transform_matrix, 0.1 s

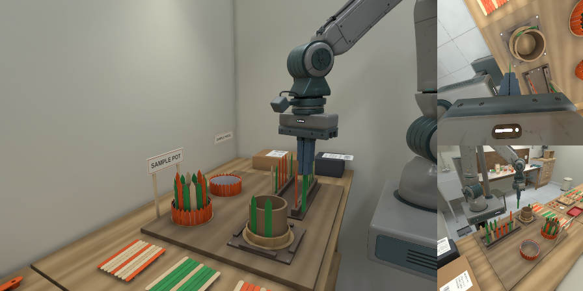R 293 274 190, 1 0 -100, 98 -19 1, 1. Camera 110 801 363, 61 -76 -21, -78 -62 -4
matrix: 0.191 0.982 0.005 0.293 0.982 -0.191 0.000 0.274 0.001 0.005 -1.000 0.190; gripper: 0.001

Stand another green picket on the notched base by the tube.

matrix: 0.255 0.967 0.003 0.308 0.967 -0.255 0.007 0.314 0.007 0.001 -1.000 0.179; gripper: 0.000
